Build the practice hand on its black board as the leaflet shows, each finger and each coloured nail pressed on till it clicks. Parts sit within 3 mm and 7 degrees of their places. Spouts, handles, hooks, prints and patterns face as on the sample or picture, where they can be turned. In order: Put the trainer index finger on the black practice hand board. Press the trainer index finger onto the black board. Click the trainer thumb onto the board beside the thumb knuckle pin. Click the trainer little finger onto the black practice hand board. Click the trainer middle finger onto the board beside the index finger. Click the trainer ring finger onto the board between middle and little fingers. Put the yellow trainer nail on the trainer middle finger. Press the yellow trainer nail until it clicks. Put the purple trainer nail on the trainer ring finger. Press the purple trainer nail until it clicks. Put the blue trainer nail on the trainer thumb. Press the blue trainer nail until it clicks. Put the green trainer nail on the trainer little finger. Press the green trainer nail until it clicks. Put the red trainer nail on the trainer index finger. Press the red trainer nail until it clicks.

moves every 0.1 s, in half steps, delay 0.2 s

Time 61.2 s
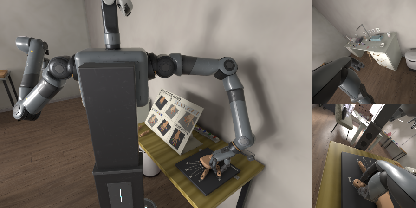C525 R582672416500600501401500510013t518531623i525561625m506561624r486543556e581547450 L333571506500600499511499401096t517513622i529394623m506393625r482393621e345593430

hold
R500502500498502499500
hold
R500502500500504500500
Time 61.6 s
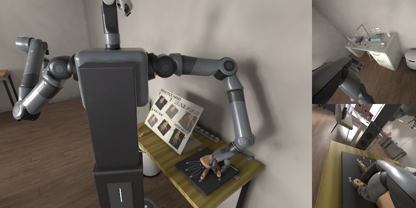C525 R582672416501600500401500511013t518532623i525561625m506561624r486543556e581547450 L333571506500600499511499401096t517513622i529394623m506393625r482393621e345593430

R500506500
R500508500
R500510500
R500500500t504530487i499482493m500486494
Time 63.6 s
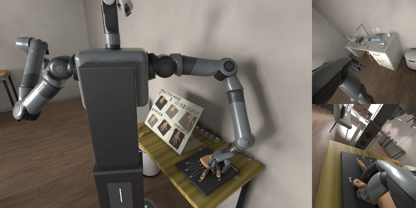C525 R582673416501600500401500512028t518524623i526569625m506568624r487542560e581548450 L333571506500600499511499401096t517513622i529394623m506393625r482393621e345593430

Rm500501501r500499505
Rr500499504
R500494500
R499486502
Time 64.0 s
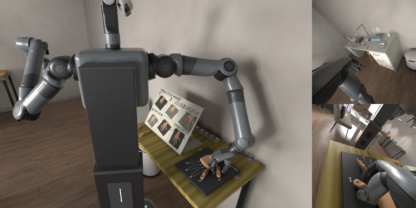C525 R582673416500600500401500512029t517524623i526569624m506569625r487541565e581548450 L333571506500600499511499401096t517513622i529394623m506393625r482393621e345593430

R501474504500498500500
R503464505500496500500
R505460512499496502500
R507464521499496502500
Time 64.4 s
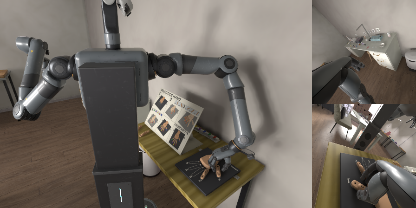C525 R582667416501600500401501511029t517524623i526569624m506569625r487540566e581543450 L333571506500600499511499401096t517513622i529394623m506393625r482393621e345593430

R511474528
R513484533498498499500
R511494528
R507498519
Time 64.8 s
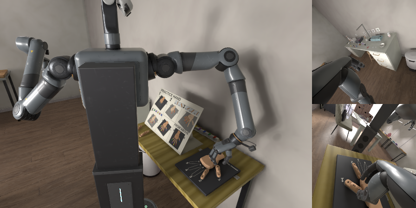C525 R584661422500600499400500509029t517524623i526569624m506569625r487540566e581536452 L333571506500600499511499401096t517513622i529394623m506393625r482393621e345593430

hold
R501500502
hold
hold
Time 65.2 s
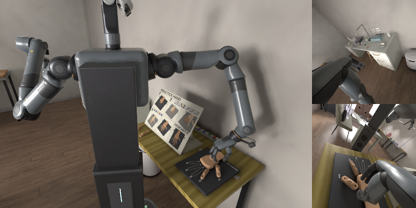C525 R585661424500600499400500508029t517524623i526569624m506569625r487540566e580535452 L333571506500600499511499401096t517513622i529394623m506393625r482393621e345593430

R497500495502498501500
R493500488
R490504476
R488510468
R487516467
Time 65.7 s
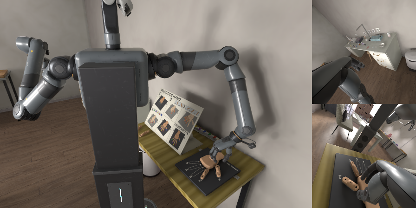C525 R584662422500600500400500507029t517524623i526569624m506569625r487540566e581536452 L333571506500600499511499401096t517513622i529394623m506393625r482393621e345593430

R489520474
R494518484
R498514493
R498508499
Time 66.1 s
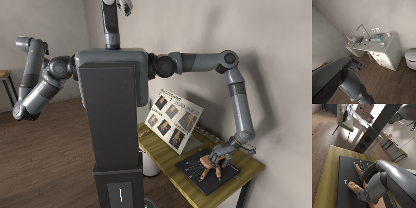C525 R582665416500600500400500507029t517524623i526569624m506569625r487540566e581540450 L333571506500600499511499401096t517513622i529394623m506393625r482393621e345593430

hold
R500500500
hold
Rt500502500i500499500m500498499
Rt500503500i500500501
Rt500501501m500499500
Rt500503500i500499500m500498500
Rt500499500m500500501
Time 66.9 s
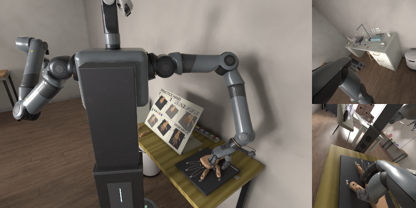C525 R582667416500600500400500507026t517526624i525569625m506568624r487540566e581541450 L333571506500600499511499401096t517513622i529394623m506393625r482393621e345593430

R499498502501500502500
R499498502501500504500t500499500m500501500
R499498504502500509500
R496500507500500515500
R493500510501500519500
